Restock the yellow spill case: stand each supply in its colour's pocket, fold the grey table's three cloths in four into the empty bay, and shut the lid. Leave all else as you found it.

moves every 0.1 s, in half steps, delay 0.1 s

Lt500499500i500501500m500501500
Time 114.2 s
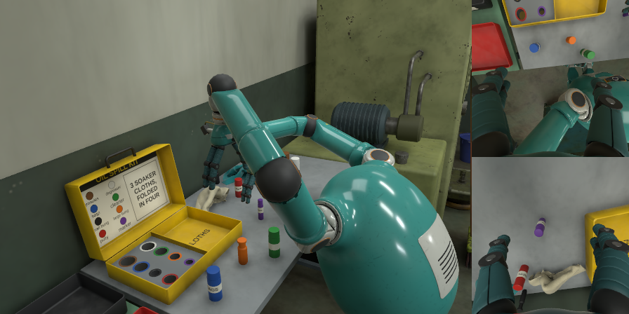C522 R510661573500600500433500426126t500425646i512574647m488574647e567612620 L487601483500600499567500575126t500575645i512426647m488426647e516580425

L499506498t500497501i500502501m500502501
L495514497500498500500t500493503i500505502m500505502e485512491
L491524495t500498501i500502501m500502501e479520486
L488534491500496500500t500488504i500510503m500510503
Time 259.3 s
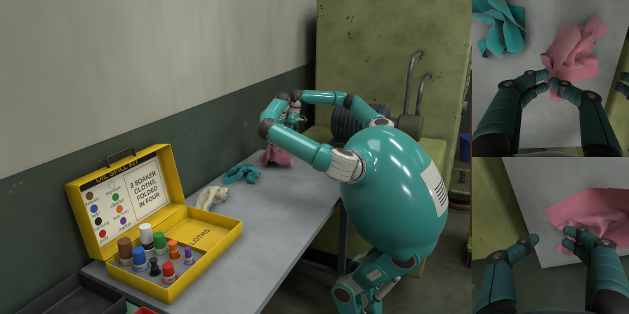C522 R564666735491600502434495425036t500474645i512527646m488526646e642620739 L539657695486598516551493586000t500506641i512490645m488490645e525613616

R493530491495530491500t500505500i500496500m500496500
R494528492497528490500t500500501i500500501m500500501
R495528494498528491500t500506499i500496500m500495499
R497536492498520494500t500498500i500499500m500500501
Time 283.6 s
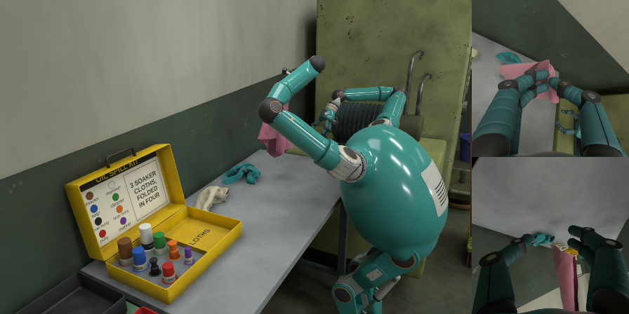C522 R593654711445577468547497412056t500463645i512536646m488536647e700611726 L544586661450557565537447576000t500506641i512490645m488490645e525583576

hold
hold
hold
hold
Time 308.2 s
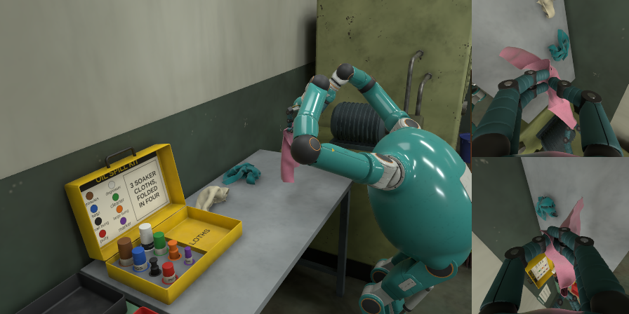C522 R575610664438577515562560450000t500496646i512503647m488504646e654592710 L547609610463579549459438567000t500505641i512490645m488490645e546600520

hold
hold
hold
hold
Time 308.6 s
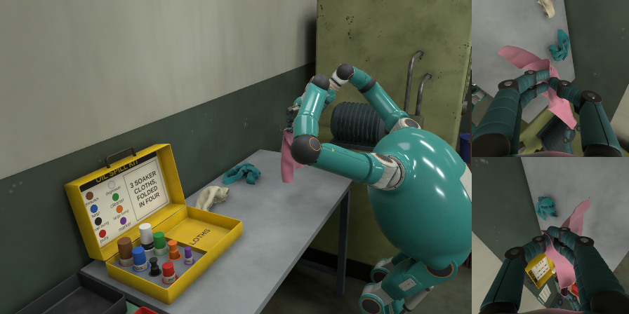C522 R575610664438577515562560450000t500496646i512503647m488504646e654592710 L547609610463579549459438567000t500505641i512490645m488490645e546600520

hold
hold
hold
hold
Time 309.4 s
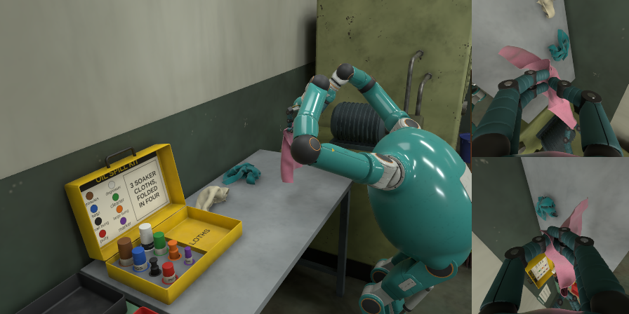C522 R575610664438577515562560450000t500496646i512503647m488504646e654592710 L547609610463579549459438567000t500505641i512490645m488490645e546600520

hold
hold
hold
hold
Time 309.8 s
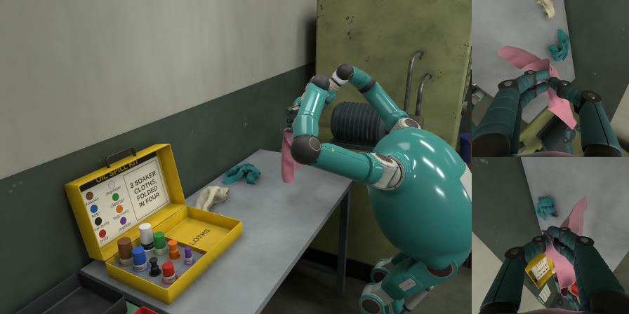C522 R575610664438577515562560450000t500496646i512503647m488504646e654592710 L547609610463579549459438567000t500505641i512490645m488490645e546600520

hold
hold
hold
hold
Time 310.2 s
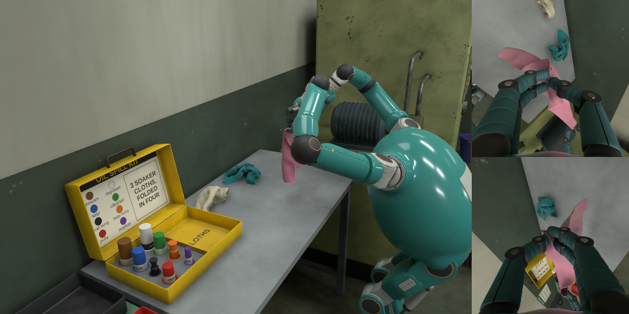C522 R575610664438577515562560450000t500496646i512503647m488504646e654592710 L547609610463579549459438567000t500505641i512490645m488490645e546600520

hold
hold
hold
hold
R504502499500500497500 L503504500499500498500
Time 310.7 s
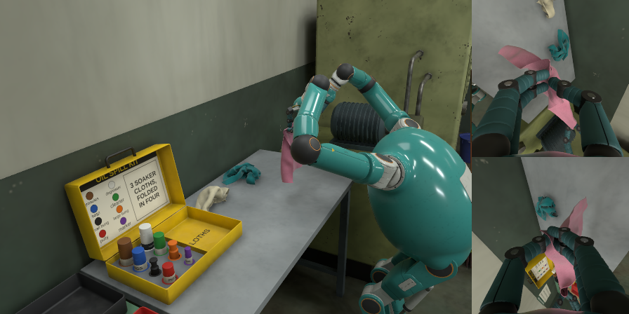C522 R575610664438577515562560450000t500496646i512503647m488504646e654592710 L547609610463579549459438567000t500505641i512490645m488490645e546600520

R510506500499500496500 L506510501496502498500
R516510500498500491500 L510518500493502498500
R520514499499500488500 L514524502492502496500
R523518500499502486500 L517530502489504493500
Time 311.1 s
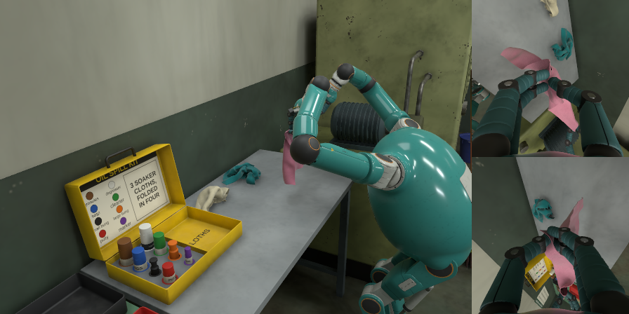C522 R578612663443581514566556449000t500496646i512503647m488504646e654592710 L549613610465581546459442571000t500505641i512490645m488490645e546600522

R527520499499502483500 L517532502488506491500
R527520499499502483500 L517532502489504493500
R528520500499500483500 L518534501489504493500
R528520500498500484500 L521534501488506491500
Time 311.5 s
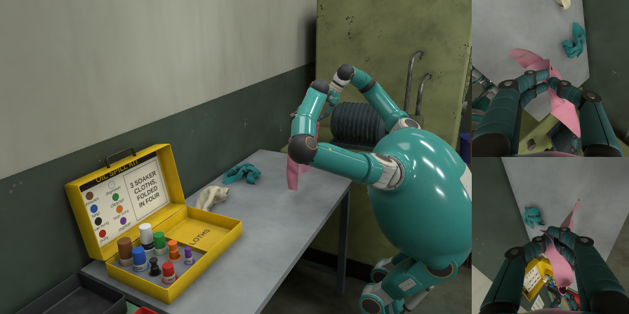C522 R584617663453587514572547448000t500496646i512503647m488504646e655592711 L553620610472587540458451577000t500505641i512490645m488490645e544601524

R526520500498502484500 L520534502487506493500
R521520501498502481500 L518534504487504493500
R515520503498500481500 L515534503488504491500
R509522505499500486500 L509534505488504491500
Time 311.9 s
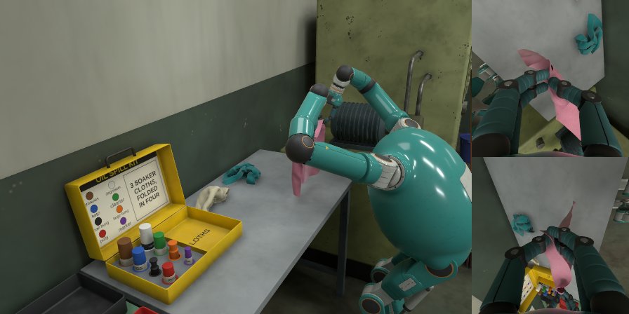C522 R589621664465593513577536447000t500496646i512503647m488504646e654593711 L557628611478592533459461582000t500505641i512490645m488490645e543602528

R502526509499502488500 L503534508489504493500
R493528511498500491500 L495534509491502495500
R484528512497500492500 L487532513492502496500e494506512
R478528515496500495500e492512503 L481530515495500497500
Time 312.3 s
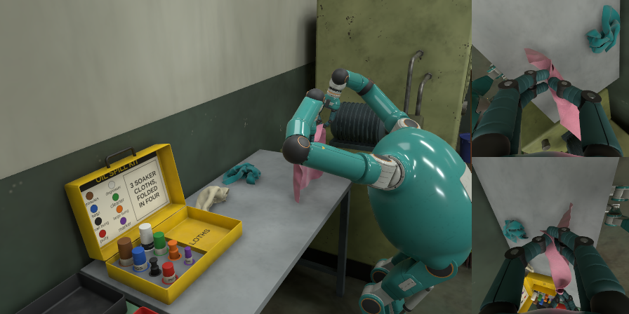C522 R588628666473596511579529446000t500496646i512503647m488504646e652596712 L556636613483595526459470586000t500505641i512490645m488490645e541604532

R477524516498500494500e492510503 L477528516496500498500
R475520517498500494500e488510501 L474526515495500497500
R472520517 L472522517495500497500
R472520517499500498500 L471520518
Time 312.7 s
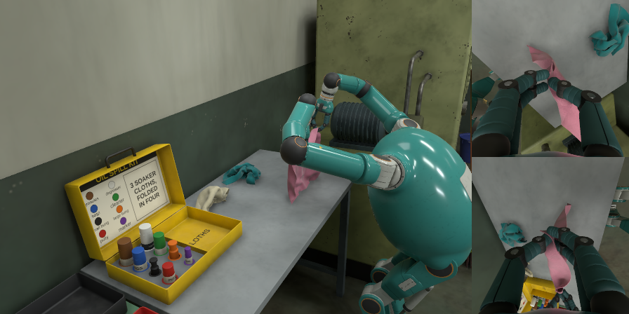C522 R583633670476596510580526446000t500496646i512503647m488504646e650598712 L551641616486596522458474587000t500505641i512490645m488490645e539607535

R472518517 L472518520
R471514518 L469516519500500500500
R471512518 L469514519
R471510518 L468512520
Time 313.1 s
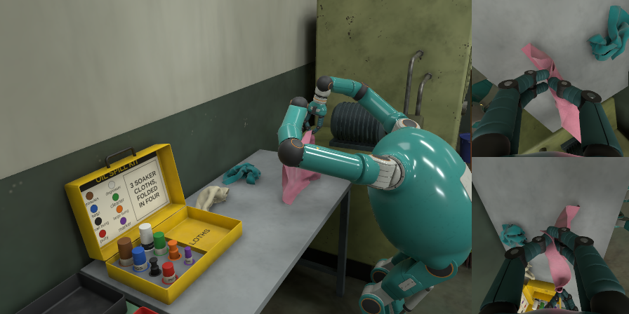C522 R576636673476597510580525445000t500496646i512503647m488504646e647601712 L544645620486597522458474587000t500505641i512490645m488490645e538609537

R471510518 L468512520
R471510518 L468512520
R469510519 L469512519
R474510515 L472510517
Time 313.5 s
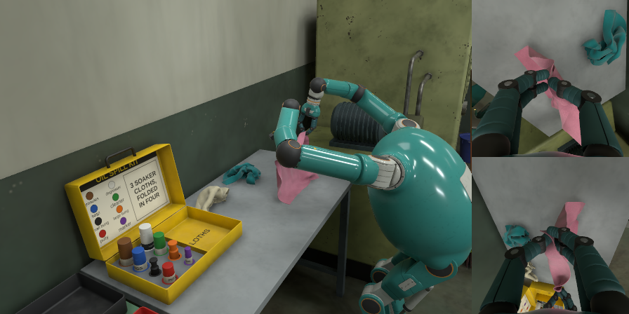C522 R570638678476597510580525445000t500496646i512503647m488504646e643603712 L537648625486597522458474587000t500505641i512490645m488490645e537611541

R479508512 L477508513
R485504510 L485504510
R492502506 L491502507
R497502502
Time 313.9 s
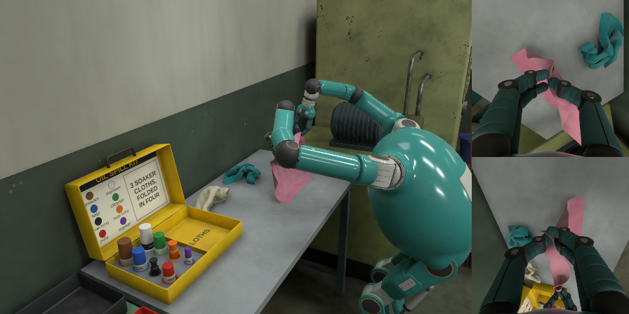C522 R566640680476597510580525445000t500496646i512503647m488504646e642604712 L533649627486597522458474587000t500505641i512490645m488490645e536613543

hold
hold
hold
hold
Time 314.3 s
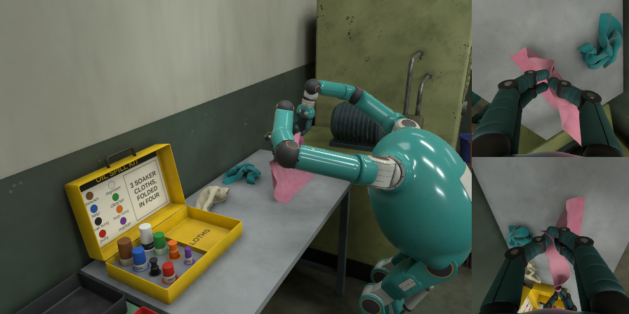C522 R566640680476597510580525446000t500496646i512503647m488504646e642605712 L533649627486597522458474587000t500505641i512490645m488490645e536613543

hold
hold
hold
hold
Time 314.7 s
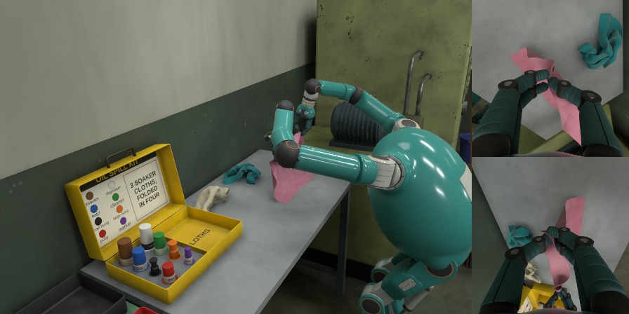C522 R566640680476597510580525446000t500496646i512503647m488504646e642605712 L533649627486597522458474587000t500505641i512490645m488490645e536613543

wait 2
R497504502e502496499 L497506502
R491510505 L491512505
R483520511 L483520511
R476528514 L477526516
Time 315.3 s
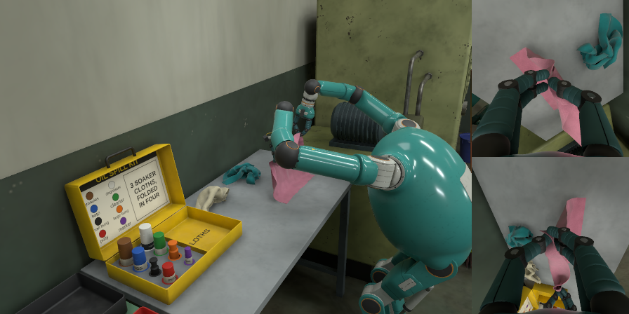C522 R564642681476597510580525446000t500496646i512503647m488504646e641605711 L532651629486597522458474587000t500505641i512490645m488490645e536614544

R472532517 L472532517
R472532517 L472532517
R472532517 L472532517
R472532517 L472532517
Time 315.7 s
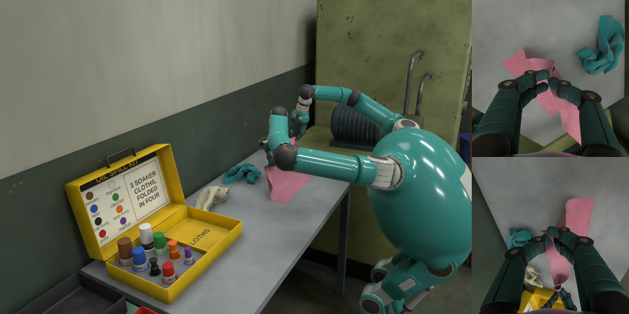C522 R559648684476597510580525445000t500496646i512503647m488504646e638609711 L526658632486597522458474587000t500505641i512490645m488490645e535618546

R472534517 L471532518
R472532517 L471532518
R474532518 L472532517e498506514
R474530518 L475532517e498510514
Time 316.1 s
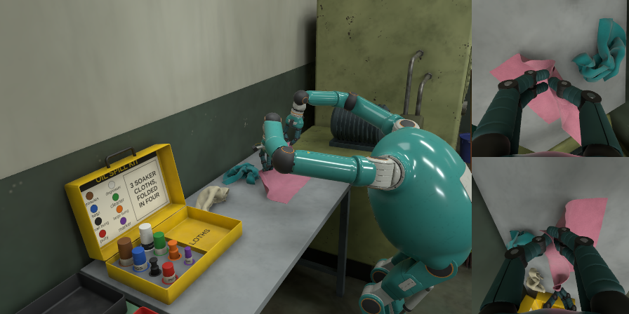C522 R553656688476597510580525446000t500496646i512503647m488504646e634613711 L520665636486597522458474587000t500505641i512490645m488490645e534621550

R474530515e489512496 L475528517
R474530515e488510494 L474528515
R474528515e488510494 L474526515
R476532514 L476530514
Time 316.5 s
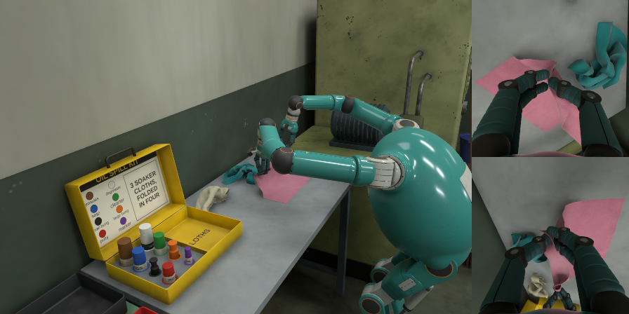C522 R547662692476597510580525446000t500496646i512503647m488504646e631616709 L514672639486597522458474587000t500505641i512490645m488490645e533624554

R479522512 L480522513
R486520508 L485520510
R502512499501500502500 L498512501499502498500
R518502491502500503500 L515504493496504498500
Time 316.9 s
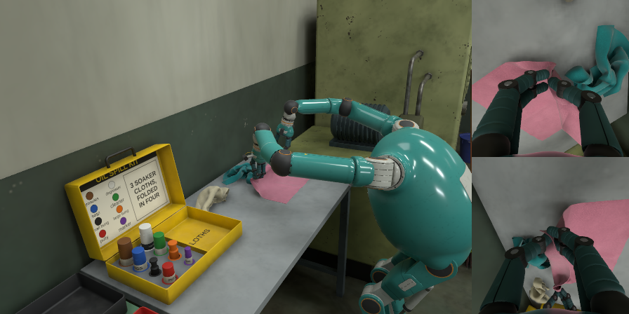C522 R543667694476597510580525446000t500496646i512503647m488504646e630619709 L510676642486597522458475587000t500505641i512490645m488490645e533626556

R530494486504500505500 L524496486496504498500
R536494481504502505500 L529494485498504497500
R537496479504502502500 L528494483498504497500
R535498480504500502500 L528498483496504498500
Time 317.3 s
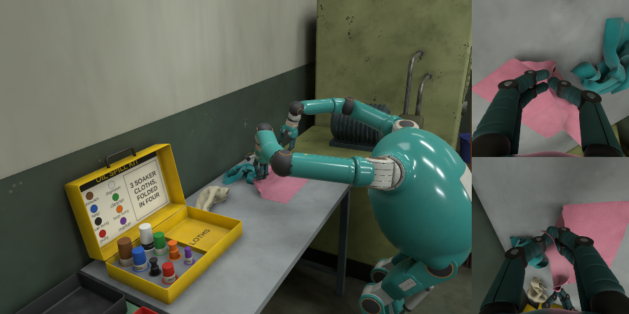C522 R550667690473595513579530446000t500496646i512503647m488504646e635617712 L516676639489597520461477589000t500505641i512490645m488490645e533625553

R534504481504500502500 L527502486496506498500
R534510481 L527506486498506497500
R534514481503500500500 L526508485498504497500
R532514480e515494506 L524508486498502497500
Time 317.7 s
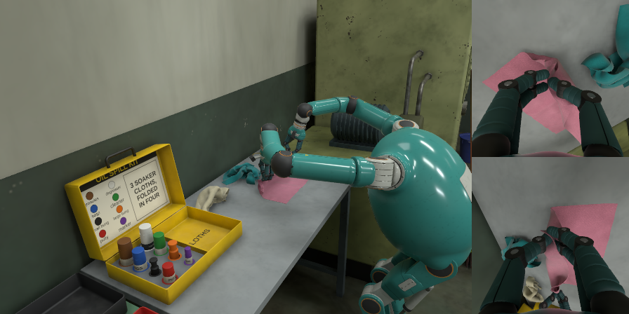C522 R557668686472595516578532447000t500496646i512503647m488504646e639617715 L522677635491598518464480591000t500505641i512490645m488490645e533625550

R534514481503500500500i500474484 L524510486498504497500
R534514481 L523512487
R529518482502500499500 L520512487499502498500
R526520485 L517512489499502498500
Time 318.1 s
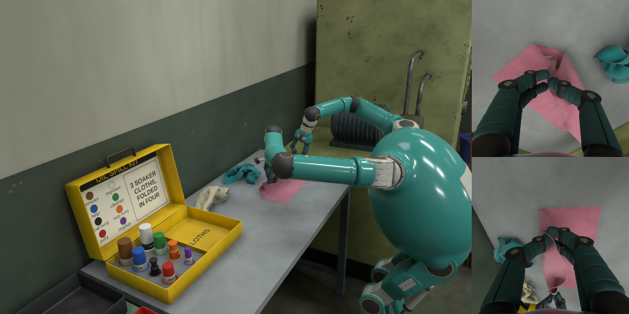C522 R565671682471594517578534447000t500496646i512503647m488504646e642617716 L527679632493598517466482592000t500505641i512490645m488490645e533626548

R523524487 L515514493
R520526489 L513516494
R518526491 L511516494
R515524490 L508514494
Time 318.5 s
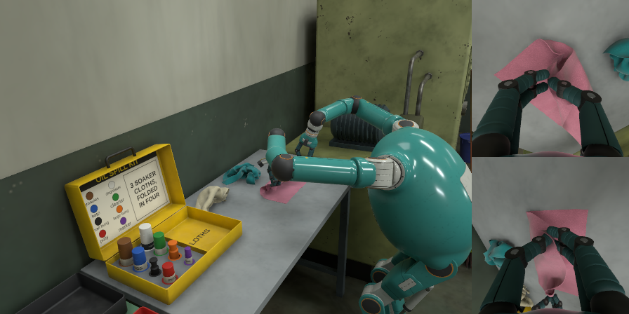C522 R569676679471594518578534447000t500496646i512503647m488504646e644619717 L530682631493598516466482592000t500505641i512490645m488490645e533627546

R512518493 L505510496
R508512497 L504506499
L503504500
L502502499
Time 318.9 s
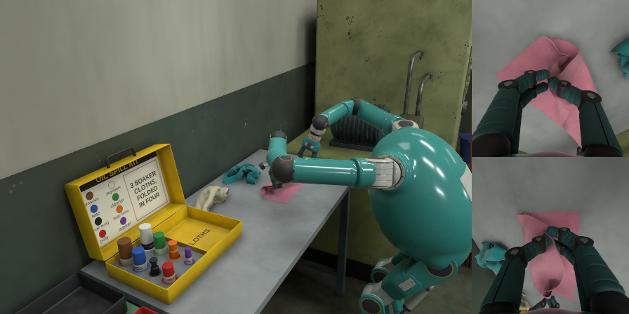C522 R572680678471594518578534447000t500496646i512503647m488504646e644620718 L532684630494598516466482592000t500505641i512490645m488490645e533628546

hold
hold
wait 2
R500500500501500502500
R500498500
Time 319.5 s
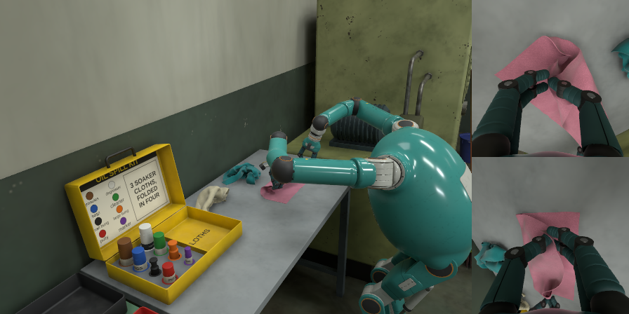C522 R572680678471594518578534447000t500496646i512503647m488504646e644620718 L532684630494598516466483592000t500505641i512490645m488490645e533628546

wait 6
Lt500482489i500518491m500519491
Lt500496497i500505496m500506496
Lt500514503i500490500m500491500
Lt500521504i500485501m500486501
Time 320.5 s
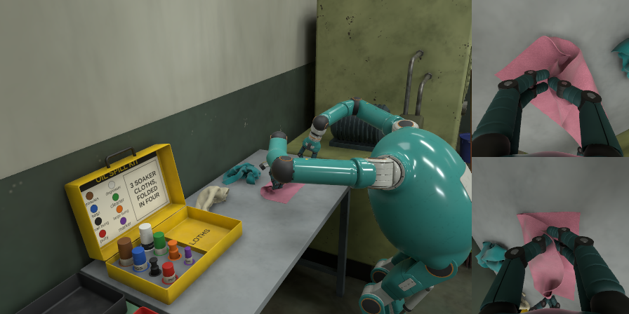C522 R572680678471594518578534448000t500496646i512503647m488504646e644620718 L532684630494598516466482592000t500506641i512490644m488489645e533628546

Lt500521505i500484503m500484503
Lt500511502i500491502m500491501
hold
hold
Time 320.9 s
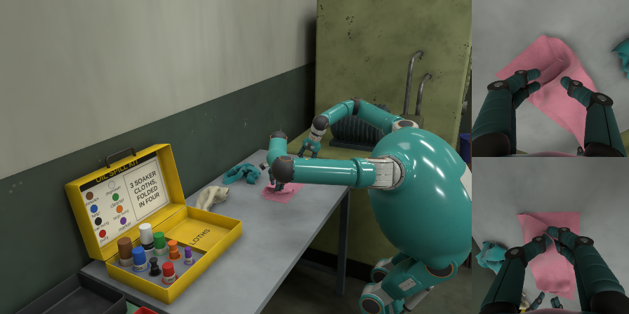C522 R572680678471594518578534448000t500496646i512503647m488504646e644620718 L532684630494598516466483592034t500527646i512475647m488475646e533628546

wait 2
Lt500499500
hold
L500496500
R500498500 L499492498500496500500
R500496500 L498482497502492499500t500501500
R500490500 L496470495503490498500
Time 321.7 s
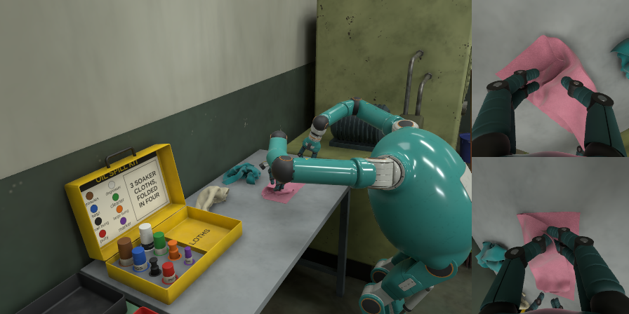C522 R572679678471594518578534448000t500496646i512503647m488504646e644620718 L531682629493598517463482591034t500526645i512475647m488475646e533627545

R500486500 L498462494503486498500i500499500
R500482503 L501460492505484496500
R499478506 L504462492508484497500
R499474506503500500500 L505466493508484497500
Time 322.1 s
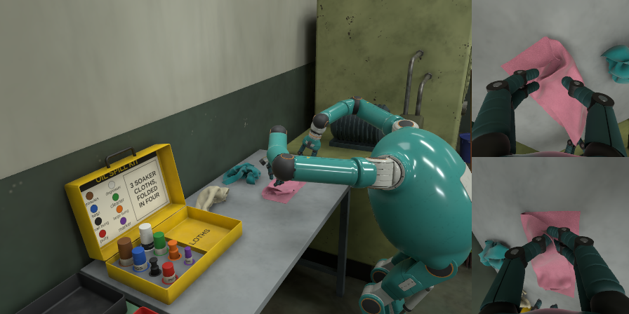C522 R572676678471594518578534447000t500496646i512503647m488504646e645618718 L531675628494598519454480587035t500527645i512474647m488475646e534623542

R501472504505500503500 L508474494511484494500
R501470504508498507500 L508480494512482493500
R499464506509498508500e512474499 L509484495514482492500
R499458508508498507500 L509484495517482492500
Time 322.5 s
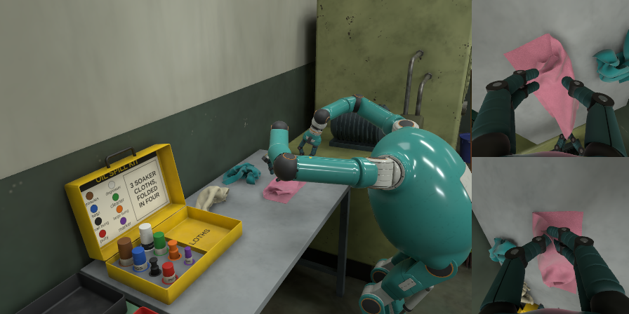C522 R572669680467592522577539450000t500496646i512503647m488504646e646614717 L533669627495596526442475578035t500527645i512474647m488475646e535622537

R500454510508498507500 L511484494515482493500
R500454510509498508500 L513486494515482493500
R500456510509498508500 L515486496517482492500
R499454511508498507500 L513484494517482492500
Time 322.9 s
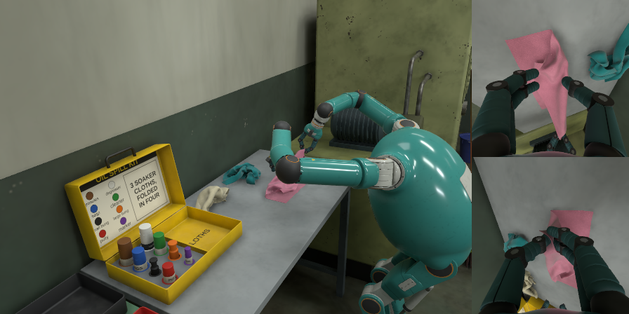C522 R571659682461588527575547454000t500496646i512503647m488504646e649610717 L536665626495593537431470566035t500527645i512474647m488475646e536622529

R499452511508498507500 L513484494515482493500
R497452510509498508500 L515484496514482492500
R499454508509498508500 L516486498514482492500
R500454510509500508500 L517488499515482493500e511488476
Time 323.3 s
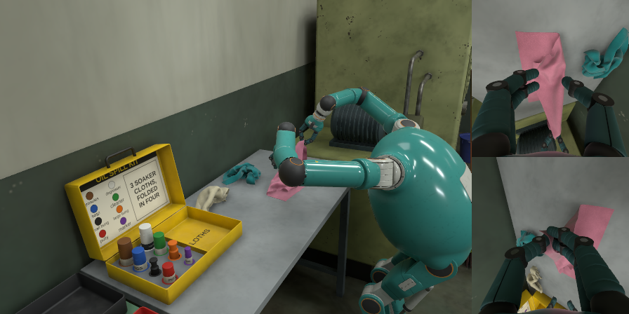C522 R571649684456584532573554458000t500496645i512503647m488504646e651606717 L539662626495588547421468551035t500527645i512474647m488475646e538621524

R499452511509500508500 L516488500517482492500
R499452511509498508500 L517488502517484492500
R499452511509498505500 L518490504515484490500
R500452510509498505500 L519492505514486489500
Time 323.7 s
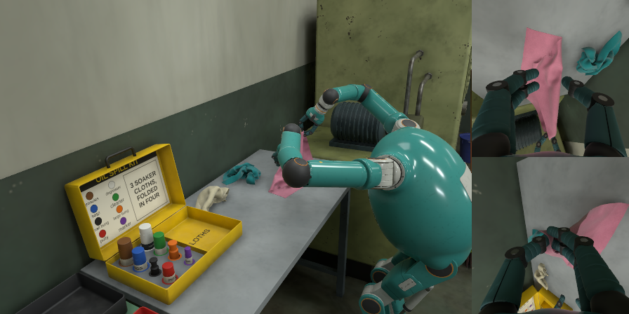C522 R571638687451579537570561462000t500496645i512503647m488504646e653603716 L543659626493582557413467536035t500527645i512474647m488475646e540620519

R499450508511498507500e512476493 L518494506516490488500
R499448508512498506500 L519494508516492488500
R499446508512498506500 L520496509516490488500
R497448510509496505500 L520498512516490488500
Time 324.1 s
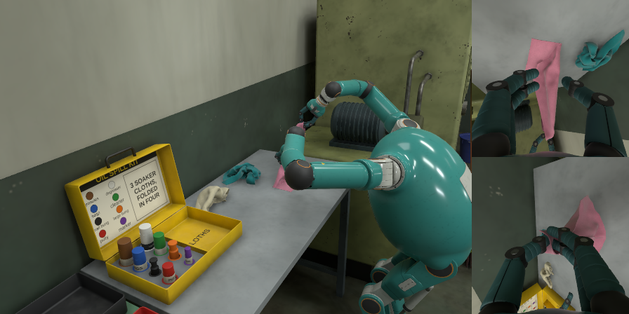C522 R571626689447574542568567469000t500496645i512503647m488504646e655598714 L547657628495576565407472525035t500527645i512474647m488475646e541620515

R499448511509498505500 L521498514517490486500
R500448510511498507500 L521498514517490486500
R499450508511498507500 L523498513516490488500
R499448511511498507500 L523498513514490486500
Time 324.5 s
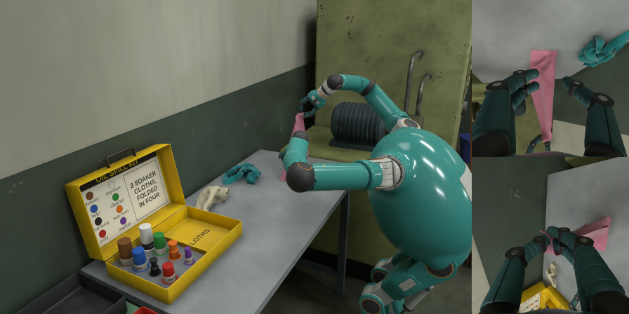C522 R570615691443568546565572475000t500496645i512502647m488504646e657595713 L552657631496567574403479514035t500527645i512474647m488475646e542622514

R499450511512498506500 L521498514514492486500
R499448511512498506500 L522500515516492488500
R499448508509496505500 L521500514516490488500
R499448508511496507500t500531478e509484493 L521498514516490488500
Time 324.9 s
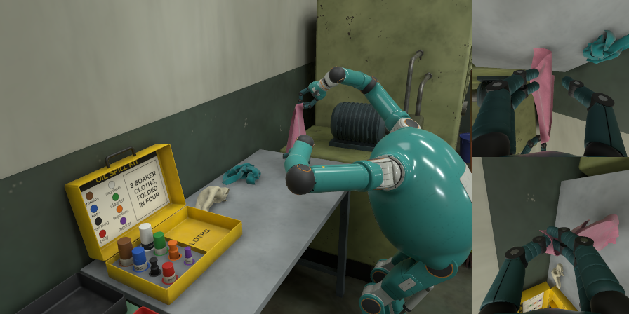C522 R570602694439561551562577483000t500496645i512502647m488504646e658592712 L557656635497558582401489504035t500527645i512474647m488475646e541624514

R500450510511498507500e508482491 L523498513516490488500
R499450508509498505500e505484491 L523500513516490488500
R498458507509498505500 L520500512513492490500
R499474506 L512500509508496494500e491540512
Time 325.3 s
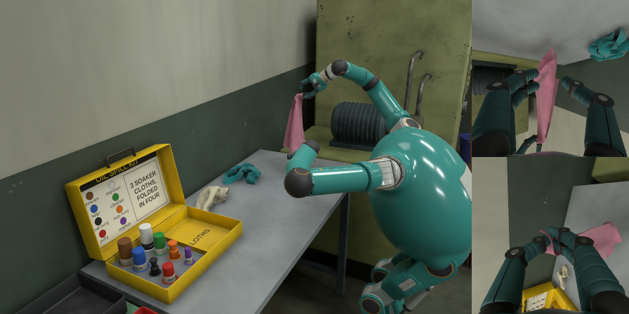C522 R570592696436555553559580489000t500496645i512502647m488504646e659589710 L561656637496550587400497497035t500527645i512474647m488475646e540628516

R500486503504500502500 L504500505505498496500e493546508
R498494501 L500502500503498498500
hold
hold
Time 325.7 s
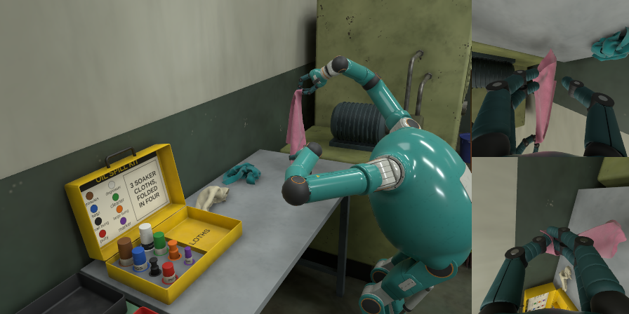C522 R569589696435553555559581491000t500496645i512502647m488504646e659588710 L562656638495547588400500495035t500527645i512474647m488475646e539634517

hold
hold
hold
hold
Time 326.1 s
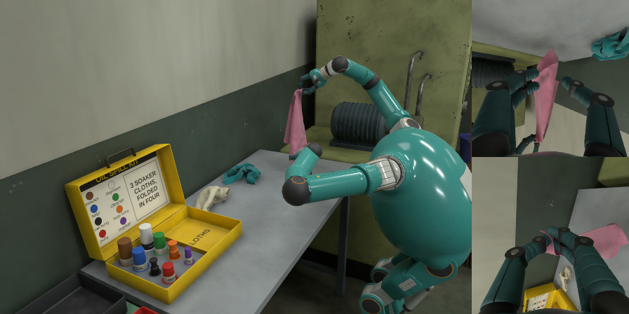C522 R569589696435553555558581491000t500496645i512502647m488504646e659588710 L563656638495547588400500495035t500527645i512474647m488475646e539634517

hold
hold
hold
hold
